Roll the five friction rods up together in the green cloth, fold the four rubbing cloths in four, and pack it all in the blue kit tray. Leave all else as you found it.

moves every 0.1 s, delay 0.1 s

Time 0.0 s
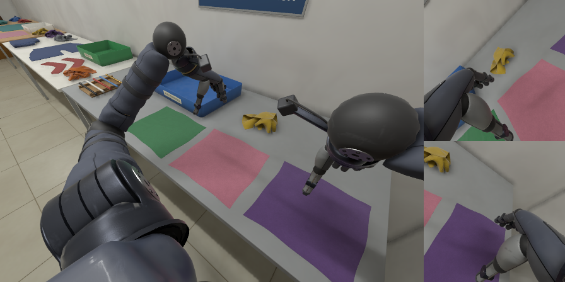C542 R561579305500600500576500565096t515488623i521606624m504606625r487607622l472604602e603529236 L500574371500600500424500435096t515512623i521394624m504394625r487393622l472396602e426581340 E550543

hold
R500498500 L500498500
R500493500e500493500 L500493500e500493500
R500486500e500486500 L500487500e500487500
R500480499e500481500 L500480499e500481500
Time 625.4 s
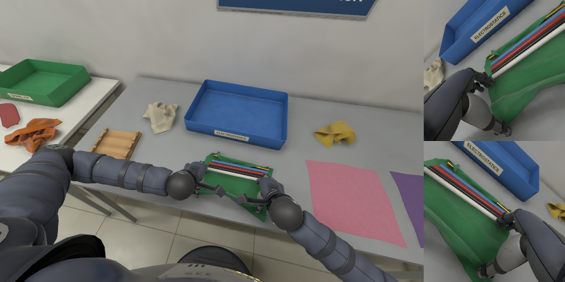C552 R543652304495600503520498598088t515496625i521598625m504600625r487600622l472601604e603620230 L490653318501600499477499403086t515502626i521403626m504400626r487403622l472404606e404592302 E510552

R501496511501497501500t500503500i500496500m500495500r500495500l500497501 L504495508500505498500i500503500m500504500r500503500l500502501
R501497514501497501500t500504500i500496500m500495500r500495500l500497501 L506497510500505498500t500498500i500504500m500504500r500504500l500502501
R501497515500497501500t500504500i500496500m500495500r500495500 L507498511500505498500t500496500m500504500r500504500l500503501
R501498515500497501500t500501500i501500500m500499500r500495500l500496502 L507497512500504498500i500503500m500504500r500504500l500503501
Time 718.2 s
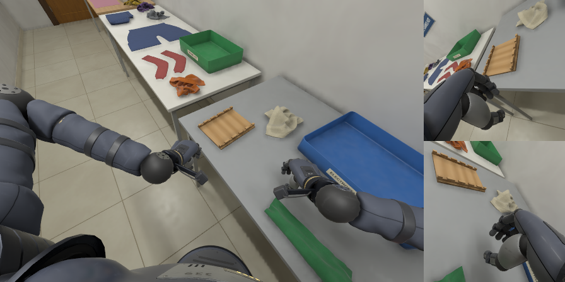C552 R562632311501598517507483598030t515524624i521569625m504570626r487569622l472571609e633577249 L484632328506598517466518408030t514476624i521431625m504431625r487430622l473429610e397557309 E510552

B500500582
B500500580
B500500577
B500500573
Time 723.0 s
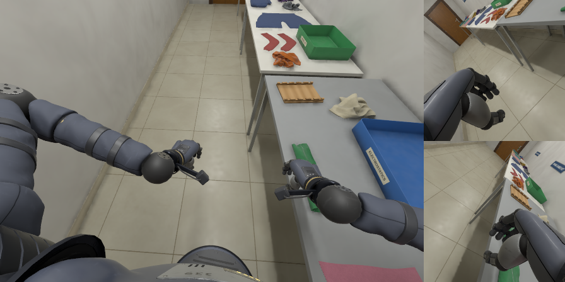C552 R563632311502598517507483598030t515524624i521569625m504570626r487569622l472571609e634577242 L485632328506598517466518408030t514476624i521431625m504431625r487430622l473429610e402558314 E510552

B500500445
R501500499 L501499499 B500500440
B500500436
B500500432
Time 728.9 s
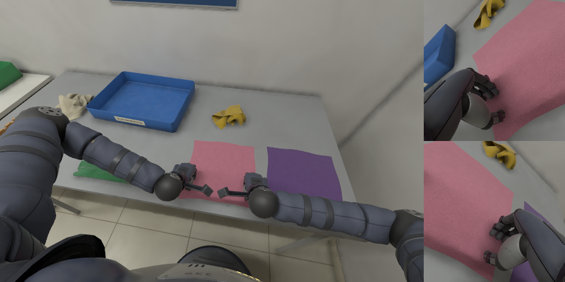C552 R533657309500600500517500599030t515524624i521569625m504570626r487569622l472571609e608603266 L480657318500600500483500401030t514476624i521430625m504431625r487430622l473429610e406573313 E510552

R499501492 L498502491
R499501492 L498502491
R499501492 L498502491i500501500
R498501492 L498502491
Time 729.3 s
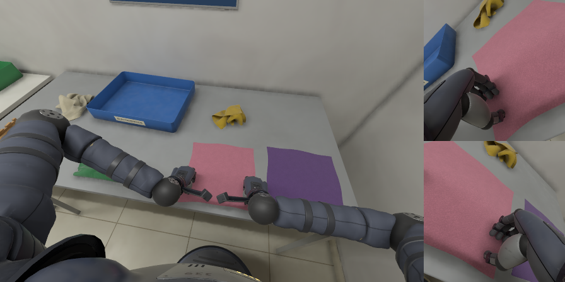C552 R532657306500600500517500599030t515525624i521569625m504570625r487569622l472571609e608604264 L480657315500600501483501401030t515475624i521430625m504431625r487430622l473429610e406574312 E510552

R498501492 L498502491t500501500
R498501492 L498502491
R499502492 L498502491
R499502492t501499500 L498502491
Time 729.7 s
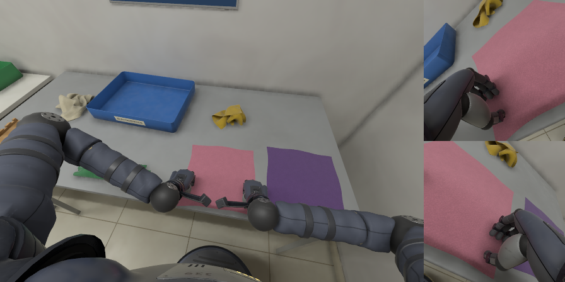C552 R532657303500600500517500599029t515525624i521569625m504569625r487569622l472571609e608605263 L479657312500600501483501401030t515476624i521431625m504431625r487430622l473429610e405576312 E510552

R499501492 L498502491
R499501492 L498502491
R499501492 L497502491m501499500
R498502491m501500500 L497502491
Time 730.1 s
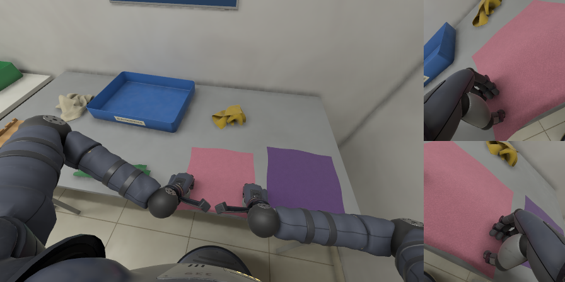C552 R531657299500600500517500599030t515524624i521569625m504569625r487569622l472571609e607606262 L478657308500600501483501401030t515476624i521431625m504431625r487430622l473429610e405578311 E510552

R498501492t500499501 L498502491
R499501492 L498502491
R499501492 L498502491m499500500
R499502492m499500500 L498501491
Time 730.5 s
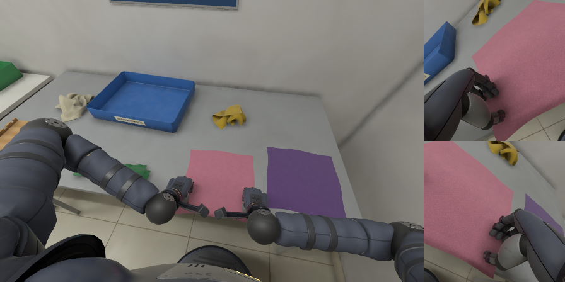C552 R531657296500600500517500599029t516525625i521569625m505569625r487569622l472571609e607608260 L478657305500600501483501401030t515476624i521431625m505430625r487430622l473429610e405579310 E510552

R499502493t499498500 L498501493
hold
Rt499497500 Li501501499
hold
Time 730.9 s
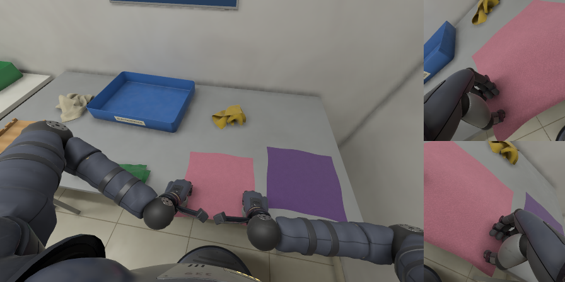C552 R530657294500600500517500599029t515525624i521569625m504569625r487569622l472571609e607608260 L477657303500600500483500401030t515476624i521431625m504430625r487430622l473429610e405580310 E510552

hold
L500501500i500500501
Li499499501
hold
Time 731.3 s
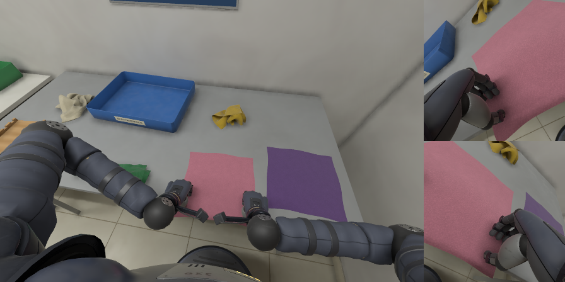C552 R530657294500600500517500599030t515524624i521569625m504569625r487569622l472571609e607608260 L477657303500600500483500401029t515476624i522432625m504430625r487430622l473429610e405580310 E510552

R501496499502499500500t500497500i500501500m500501500r501501500l501501500 L499496499501501500500t500501500i499498500r500499500l500499500
R502487497504497500500 L497487498504503499500e489501492
R504482495508494499500i500501500m500501500r500502500l500502500 L495482497507506498500t500501500i500498500m500499500l500498500e479502484
R506484493512490500500t500501500i500501500 L492484494510509496500t500501500e472502478
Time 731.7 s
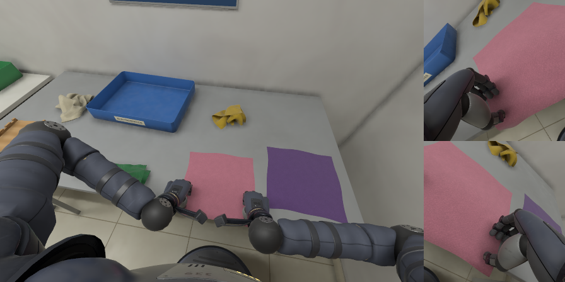C552 R531654293500600504513496599033t515522624i521570625m504570625r488570622l473572609e609606258 L477654302501600504480504402031t515476624i521430625m504430625r487429622l473428610e400580306 E510552

R507489490513488501500t501500500i500502500m500501500r500502500 L490489493512511495500t500502500m500498500r500499500l500498500e469501474
R507494489513488501500i500501500l500501500 L490494492512512494500t500501500e467500469
R507497489513488502500t500499500i500501500m500502500r500501500l500501500 L491496492512512494500t500502500i500499500r500498500e468499466
R508498489513488502500l500501500 L490498492512512493500t500501500m500499500e470495465
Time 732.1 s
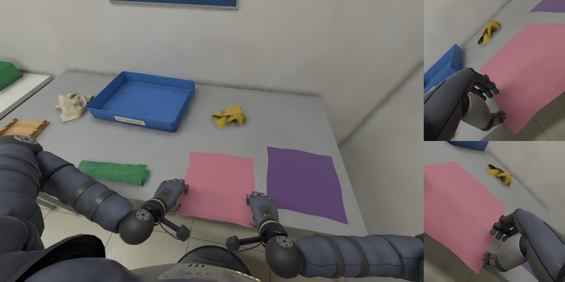C552 R534649290497597523496477597034t515522624i521571625m504571625r488572622l472574609e619601251 L473649300510597520465522409034t515478624i521429625m504428625r487428622l473426610e387580293 E510552

R508499489513488502500t500499500i500502500m500502500r500501500l500502500 L490499492512512493500t500502500i500498500m500499500r500498500l500498500e473493466
R507500489513488502500 L491499491512512493500e476492468
R507500489513488502500t500498500m500501500r500502500 L491499492512512493500m500499500e480491471
R507500489513488503500 L491500492512512493500i500499500m500499500e484491474
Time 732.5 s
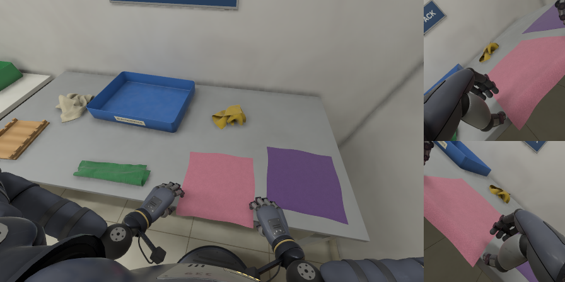C552 R537649286488591540480458589037t515521624i521573625m504573625r488573622l472576609e627593242 L469649297524591534453542422037t515479624i521427625m504427625r487426622l472424610e376577280 E510552

R506501489513489503500i500501500m500501500l500501500 L492501492512512493500t500501500i500499500m500498500r500499500l500499500e487493478
R505501490514489504500 L493501493511511492500e491496482
R505503491514490505500t500499500i500501500m500501500r500501500l500501500 L493503493511510491500t500502500i500499500r500499500
R505506491514491507500 L492505493511509489500
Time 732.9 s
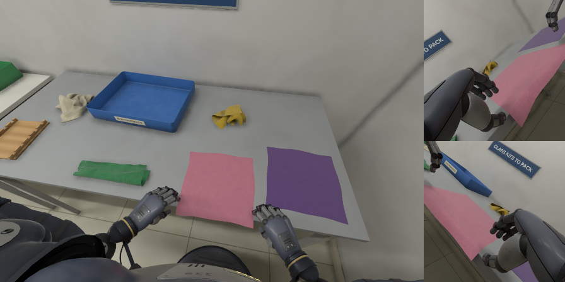C552 R539649281476580555469440574039t515520624i521574625m504574625r488575622l472577609e631588235 L466649294540581544447559440040t515480624i521426625m504425625r487425622l472423610e372575272 E510552

R505509491514491508500t500499500i500501500m500501500l500501500 L493508493510509487500i500499500r501499500l500499500
R504512492513491508500 L494512493510509487500
R503514492513492508500t500499500r500501500l500501500 L495514493510508488500i500499500m500499500r500499500l500499500
R503516492514492509500 L494516493510508488500
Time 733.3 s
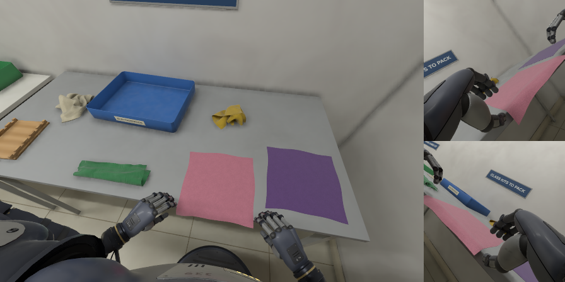C552 R540652278460564565468423556041t515519624i521575625m504575625r487575622l472577609e629591235 L464652291559564549452577457041t515481624i521425625m504425625r488425622l472423610e375581274 E510552

R503518492514491509500t500499500i500501500m500501500l500501500 L494518494510508487500t500501500r500499500l500499500
R502519493513491508500 L495520494510509487500
R502517494511493507500e483521512 L497518495508507490500
R501513495508495505500 L498513497506505493500
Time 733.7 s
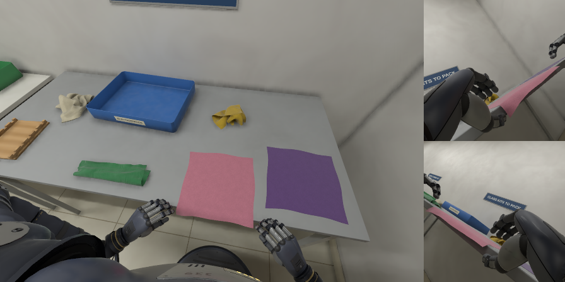C552 R541660275444544570473410535043t515518624i521576625m504576625r487576622l472578609e623600239 L462659288576544548464590475043t514482624i521424625m504424625r488424622l472422610e383593277 E510552

R500507498505497503500 L498508498504503496500
R500503499
hold
hold
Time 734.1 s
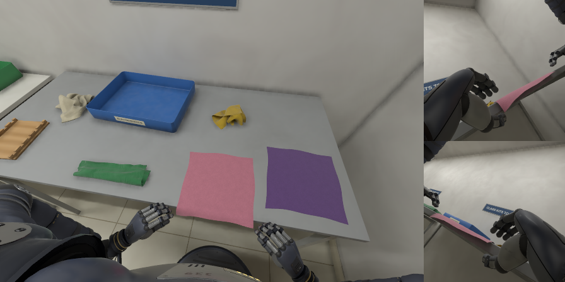C552 R541662274440537570476407528043t515518624i521576625m504576625r487576622l472578609e621603240 L462662287580538547468593481043t514482624i521424625m504424625r488424622l472422610e385597277 E510552

R497499504 L505501503
R494498508 L509501506
R492497511 L511501507
R492497511 L511501507
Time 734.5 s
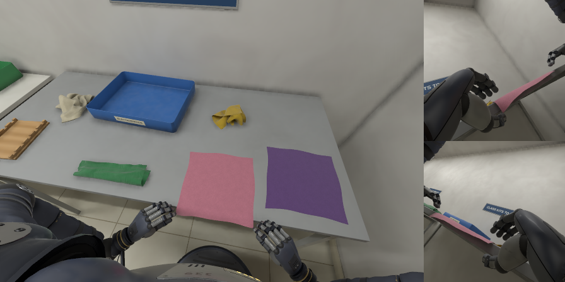C552 R539661276440537571476407529043t515518624i521576625m504576625r487576622l472578609e620603241 L465662289580538547467593481043t514482624i521424625m504424625r488424622l472422610e387598278 E510552

R492498510500500499500 L511500507
R492499509t500501500r500499500l500499500 L511500507
R493500509i500499500m500499500 L510499508
R493500510i499500500 L510499508
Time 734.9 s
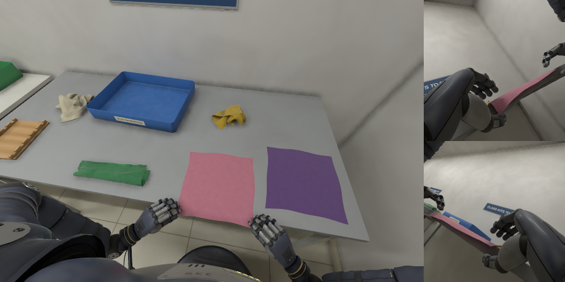C552 R535661281440538570475407529042t515518624i521576625m504576625r487576622l472578609e619603244 L469662292580538547467593481043t514482624i521424625m504424625r488424622l472422610e388599280 E510552

R493500510t500505500i499498500m500498500 L510499507
R493499509t500503500i500497500m500497500r500497500l501497500 L510499506t501499500i500501500r500504500l500502499
Rt500503500i500498500m500499500 L506498503t501494500i500503500m500502500r500506500l500506499
R499499500t501508498i500496499m500497499r500496500l500496500 L502497500t500497500m500503500r500503500l500501500
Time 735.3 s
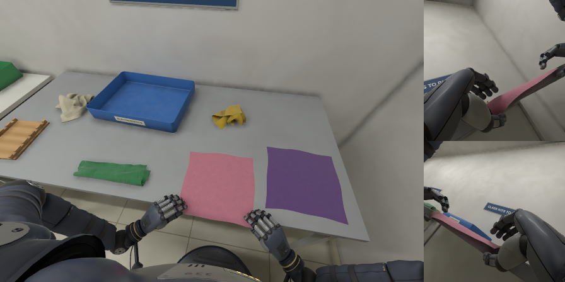C552 R533661284440538570475407529036t515522624i521573625m504573625r487573622l473575609e618604245 L473662294580538547467593481040t515481624i521425625m504425625r488427622l472425609e390599281 E510552

R500498498t500501500i500499500m500499500 L499496498t500497500m500501500r500504500l500504500
R500498498t500504500i500498500m500498500r500497500l500497500 L499496497t500492498i500505499m500503499r500504500l500504500
R500498498t499499501m500498501 L500497497t500501500i500501500m501500500r500503500
R499498498t500501500i500499500m500499500r500497500l500496500 L500497498t500496500i500503500m500502500r500502500l500503500
